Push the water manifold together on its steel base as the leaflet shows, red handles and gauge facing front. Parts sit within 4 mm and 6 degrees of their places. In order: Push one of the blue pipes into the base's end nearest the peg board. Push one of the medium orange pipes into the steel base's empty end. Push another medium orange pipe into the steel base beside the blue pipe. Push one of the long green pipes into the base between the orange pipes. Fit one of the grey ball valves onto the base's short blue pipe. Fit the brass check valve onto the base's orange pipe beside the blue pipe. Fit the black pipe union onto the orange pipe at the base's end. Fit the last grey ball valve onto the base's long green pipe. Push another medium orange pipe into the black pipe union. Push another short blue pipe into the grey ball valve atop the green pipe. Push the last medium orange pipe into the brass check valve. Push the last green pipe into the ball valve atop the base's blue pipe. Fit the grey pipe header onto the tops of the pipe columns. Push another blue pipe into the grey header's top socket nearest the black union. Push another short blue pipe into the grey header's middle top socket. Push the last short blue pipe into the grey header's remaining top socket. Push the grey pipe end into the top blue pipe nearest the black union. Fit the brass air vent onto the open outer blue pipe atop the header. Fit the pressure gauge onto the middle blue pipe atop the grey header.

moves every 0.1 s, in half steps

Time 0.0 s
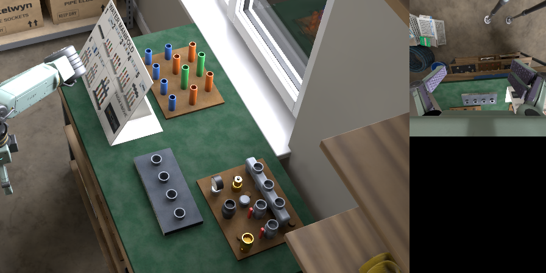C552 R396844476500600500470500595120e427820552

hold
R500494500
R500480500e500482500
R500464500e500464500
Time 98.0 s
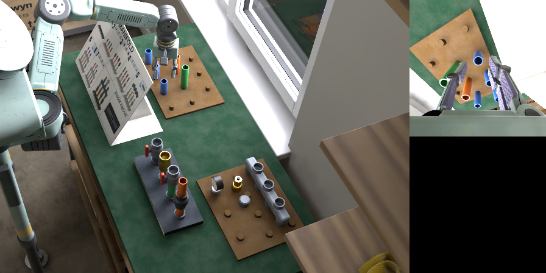C552 R497892619500600500400500505046e412808596

R500520500e498522512
R500542500e494544521
R498552502e493558525
R498550500e494554521
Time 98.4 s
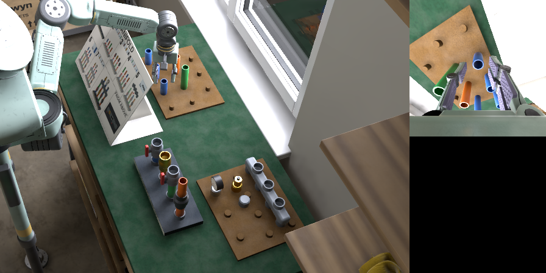C552 R497899619500600500400500505046e411816599

R500542500e499538514
R500534500
R500520500
hold
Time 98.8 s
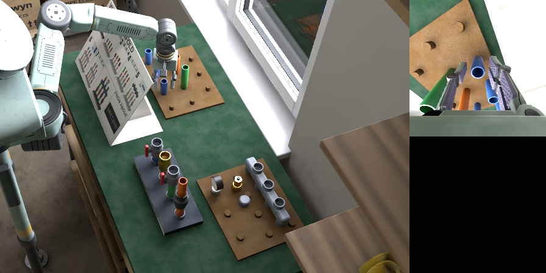C552 R497907619500600500400500505046e411822601

hold
R500498500500500500460
R500500500500500500460
R500500500500500500460
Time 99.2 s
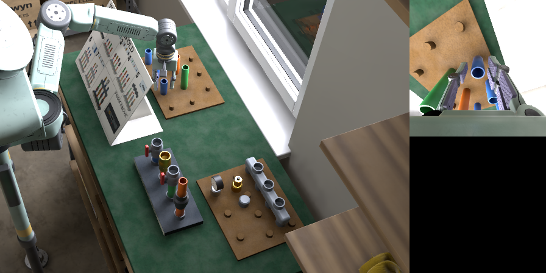C552 R497906619500600500400500505039e411822601

R500500500500500500461
hold
hold
hold
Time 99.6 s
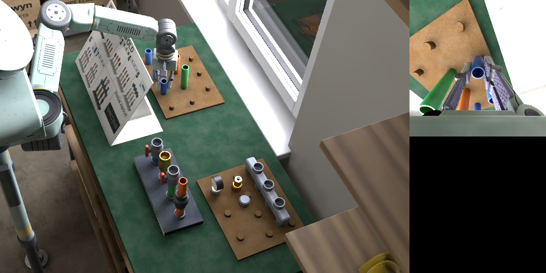C552 R497906619500600500400500505024e411822601

hold
hold
hold
R500474500e496496499
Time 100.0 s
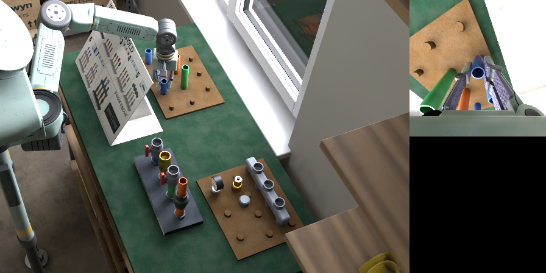C552 R497906619500600500400500505024e411822601

R500450498e490502500
R510446484498502502500e498500500
R521454468496506501500
R536454444494512501500
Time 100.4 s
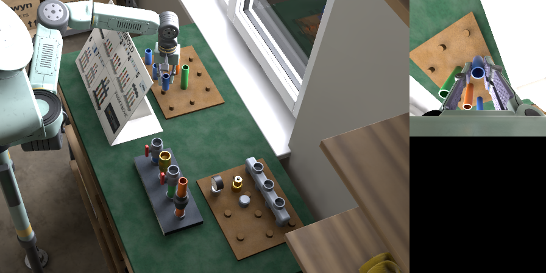C552 R499896616500600499400500507024e411821601

R542454427493514503500e534508503
R546454417493516503500e540512502
R546458416492520500500e544498497
R541458408494522501500
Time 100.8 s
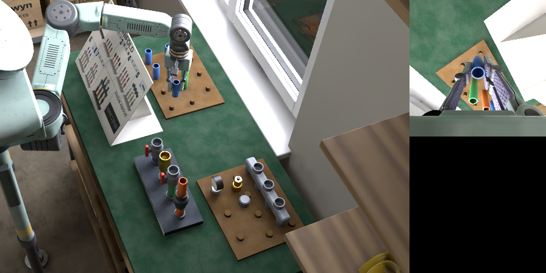C552 R509886599499600494402500520024e419821601

R532458404496524501500
R520462404500528500500e531506498
R506466403502532498500e525510499
R496468401505534497500
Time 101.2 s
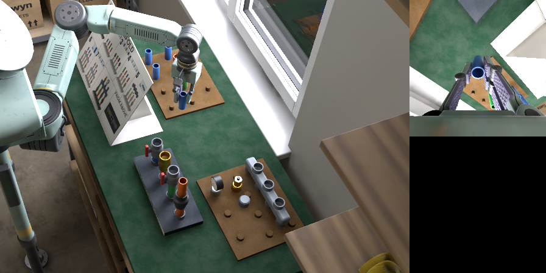C552 R513878578497600494408500540024e426820600

R492468398505536497500
R492470398505536497500
R494472399504538499500e540508496
R493472403502544498500e548518496
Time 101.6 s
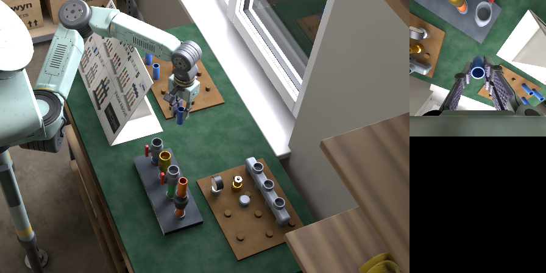C552 R512871556499600500422500563024e432817597

R493474403500550498500
R493472405500542500500
R492468400500534500500
R493468396500528500500
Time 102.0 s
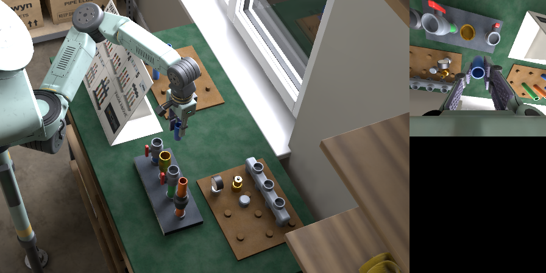C552 R510864534500600501446499584024e443816593

R492470398498522500500
R492472400498518500500
R492476409498514502500e559488461
R496482428498510502500e557510471
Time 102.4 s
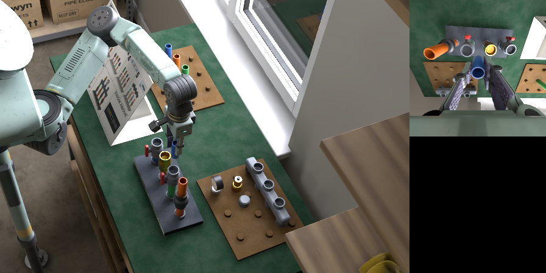C552 R508858513500600501459499591024e456811585

R497492454498506500500e541514480
R499498477500504500500
hold
hold
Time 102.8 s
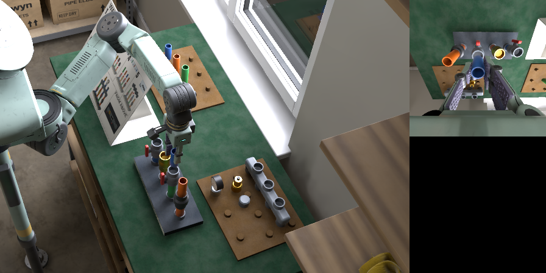C552 R508857507500600500462499593024e461813582

hold
hold
R500520500
R500540500
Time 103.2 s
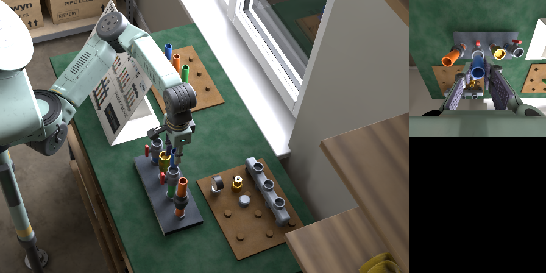C552 R508859507500600500462500593024e461814582

R500542500
R500530500
R500526500
R500526500
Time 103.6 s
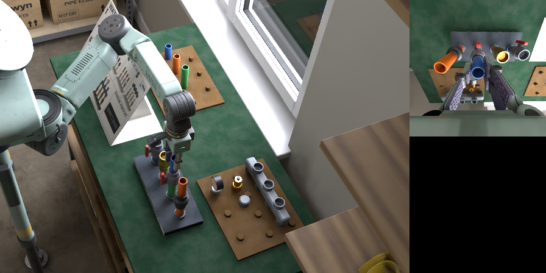C552 R508866507500600500462500592024e462817584

R500524500
R500520500
R500512500
hold
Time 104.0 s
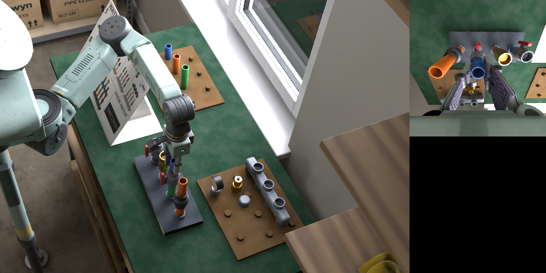C552 R508870507500600500462500592024e462818584

hold
R500504500500500500514
R500502500
R500500500
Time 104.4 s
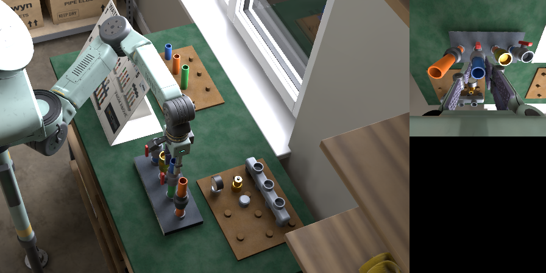C552 R508870507500600500462500592033e462819584

hold
hold
hold
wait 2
R500472500
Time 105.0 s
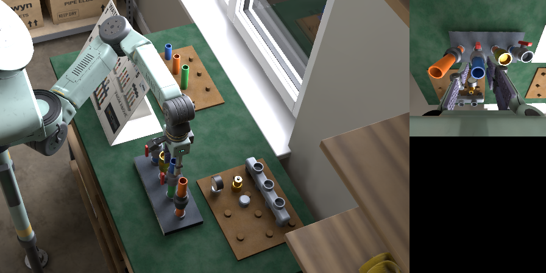C552 R508869507500600500462500592038e462818584

R500448502
R501448515
R502464531500498500508
R504476562500496500500
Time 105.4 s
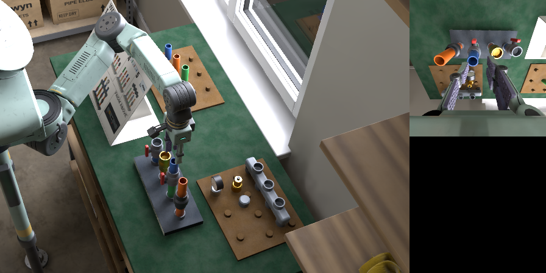C552 R508859511500600500461500592039e459815585

R505484587500494500500
R504490601500494500500
R505494605500492500500
R505498603500492500500e443516531
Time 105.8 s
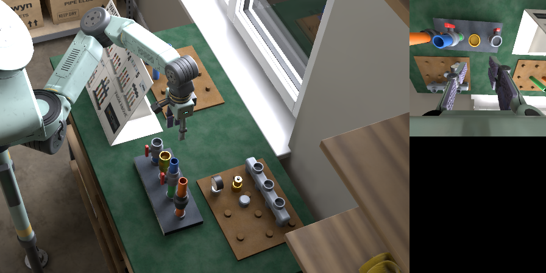C552 R509857533500600499456501590046e448819593

R504502607502492500500e443514527
R503510603502490500500e441500520
R504518601502486498500e436488515
R502526600502484498500e444500515
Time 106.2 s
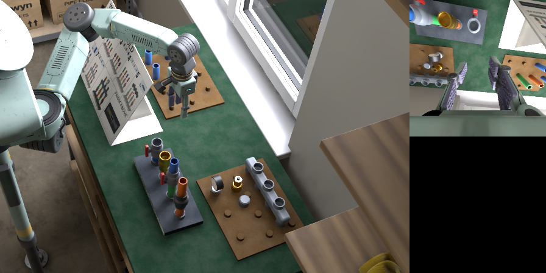C552 R510860556501600500449500586046e434820598

R500534600502484498500e454520517
R498536598502486498500e460526516
R498534600502488500500e465524513
R498528598500490500500
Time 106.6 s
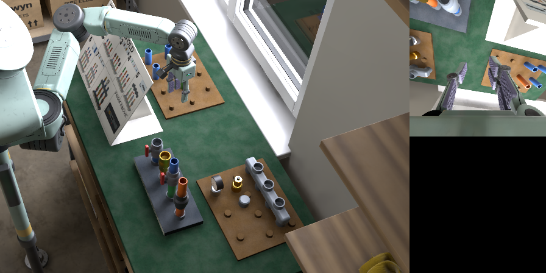C552 R510867578501600500440500580046e425825601

R497528602500488500500
R498526600502486500500
R498526600502484500500
R496528599500482500500
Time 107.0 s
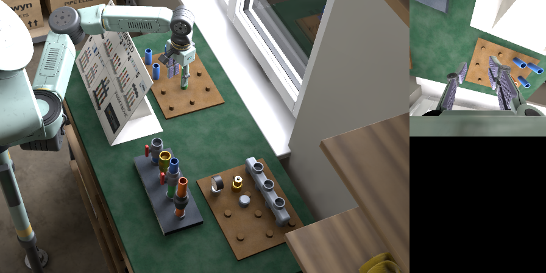C552 R509873599500600500432500573046e421830603

R496528601500482500500
R497528602502484500500
R498526600502488500500
R497526602502490500500
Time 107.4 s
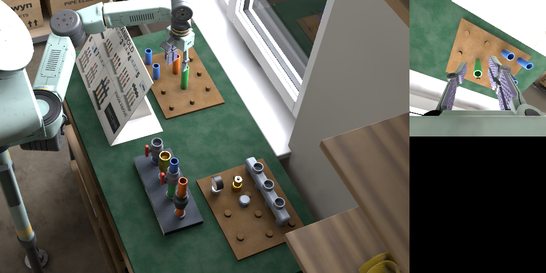C552 R508879622500600499424500565046e421833604

R498526600502492500500
R499526594502494498500
R500526588502494498500
R500524567
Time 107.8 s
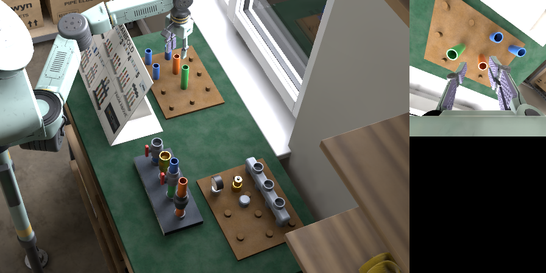C552 R507885642500600499421500562046e426836604

R501516543
R501508523
hold
hold
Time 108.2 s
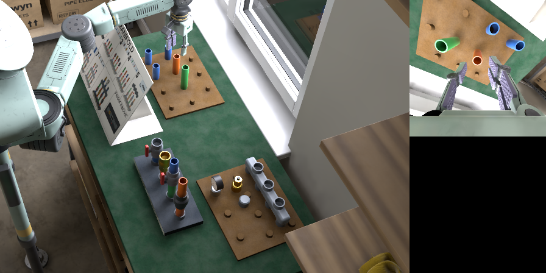C552 R507887646500600500421500562046e428837603

R500500498500498500500
hold
hold
hold
Re498482498
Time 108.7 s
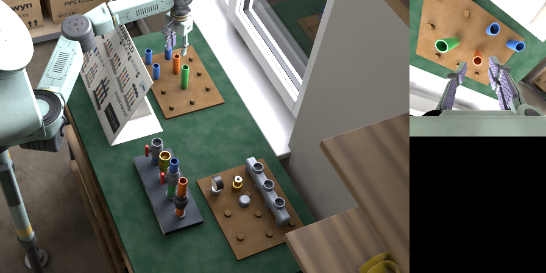C552 R507887646500600500421500561046e428837604

Re501468496
R500498500e500458492
Re502458490
hold
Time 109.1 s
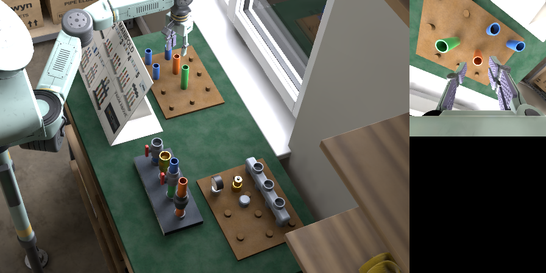C552 R507887646500600500421500561046e428829602

hold
hold
R500520500e498504502
R500542500e495512503
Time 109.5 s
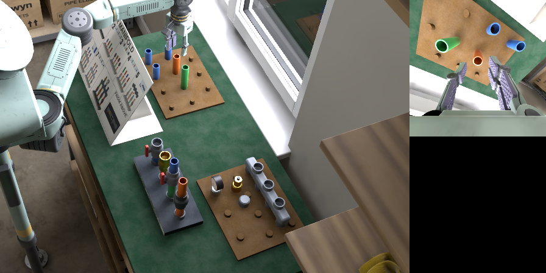C552 R508888646500600500421500561046e428829602

R500552500
R500550500
R500544500
R500534500
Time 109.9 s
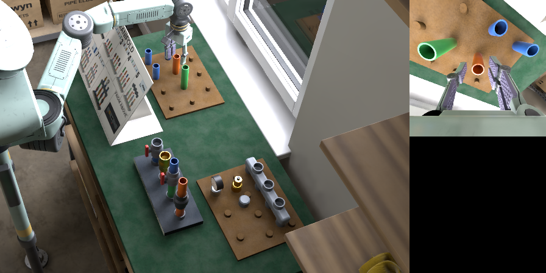C552 R508899646500600500421500561046e428833603

R500518500
hold
R500500500
R500500500500500500460
R500500500500500500460
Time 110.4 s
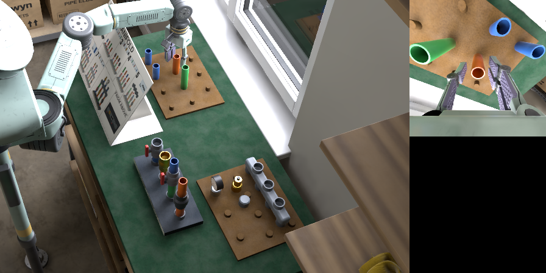C552 R507901646500600500421500561046e428835603

R500500500500500500460
R500500500500500500460
R500500500500500500464
hold
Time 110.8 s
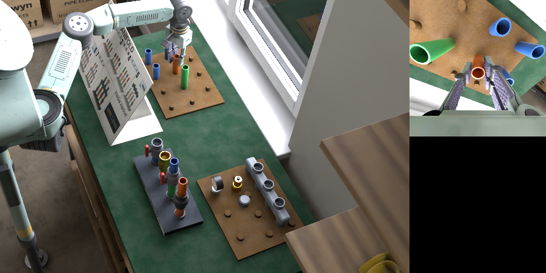C552 R507901646500600500421500561024e428835603

hold
hold
hold
hold
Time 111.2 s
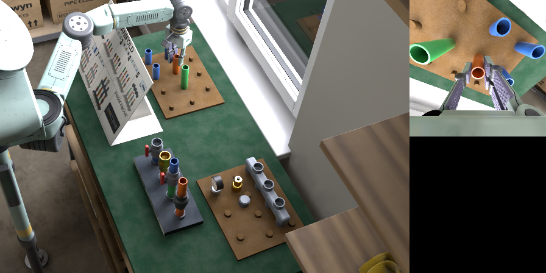C552 R507901646500600500421500561024e428835603

hold
hold
R500474500
R498448498
R496438481500502500500
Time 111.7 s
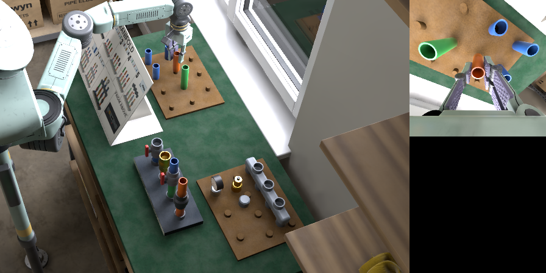C552 R507896645500600500421500561024e428832603

R492446460500504500500
R487446434500506502500
R485448415498506502500
R485450405496508501500
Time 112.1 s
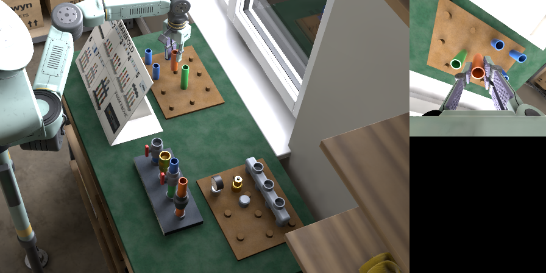C552 R505884632500600500423500564024e420823602

R486454401495510503500
R492460400495510503500e480486496
R499464396495512503500e486498499
R510474394498516502500e505492497
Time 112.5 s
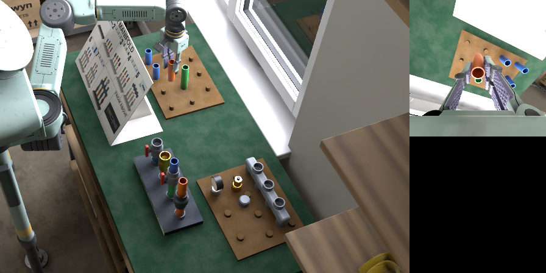C552 R503875611498600499429500570024e414819600

R518482391498518502500e518484493
R521486390498518502500
R516484391498516500500e525502499
R510482390500516498500e526514503
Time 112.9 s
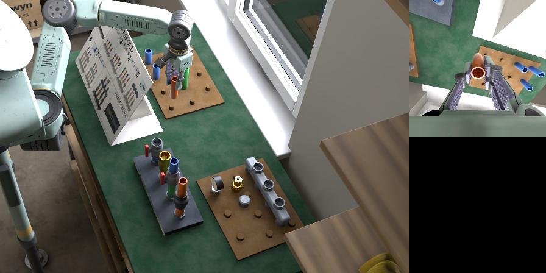C552 R507871587498600499438500579024e418816599

R506480393500516498500
R502480392498520498500
R496478393500522498500
R490476392500520500500
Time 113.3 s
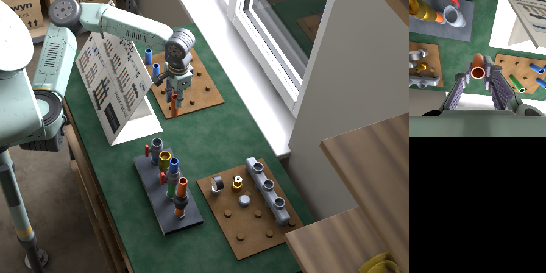C552 R507866563500600500450499587024e424815598

R487474395498514500500e537494491
R485472393498512500500e546506493
R483474396498510500500
R482476398498508500500
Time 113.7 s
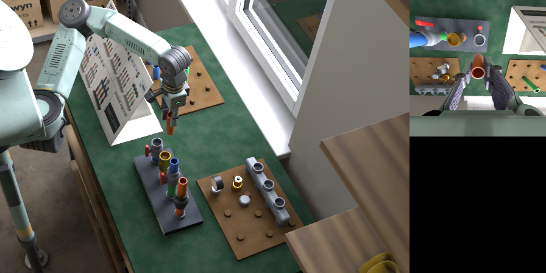C552 R503861540500600500459500591024e433813595

R484478407500506500500e559500483
R489486426500504502500e556510487
R494496452498504502500
R497498475
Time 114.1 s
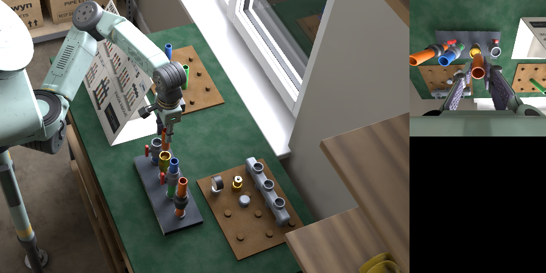C552 R501858524500600500462500593024e443813592

hold
hold
hold
hold
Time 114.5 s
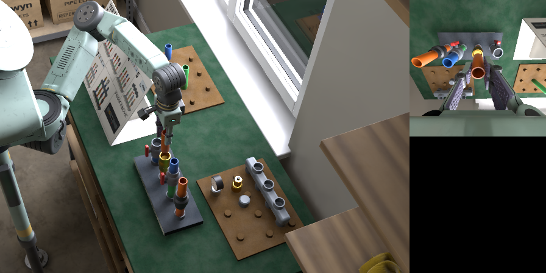C552 R501857523500600500463500593024e443812592

R500520500
R500540500
R500540500
R500532500
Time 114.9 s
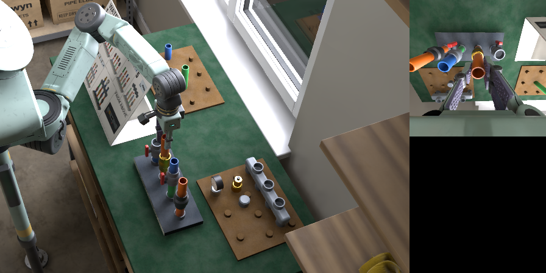C552 R501864523500600500463500593024e444815593

R500526500
R502524500
R500522500
R500520500
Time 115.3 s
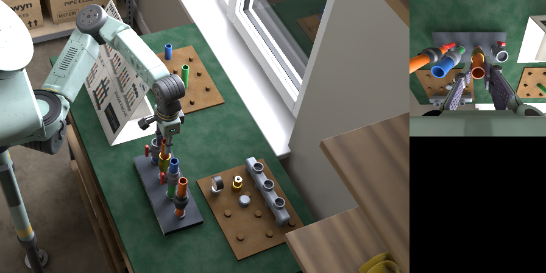C552 R501869523500600500463500593024e444818594

R500512500
hold
hold
R500506502500500500514
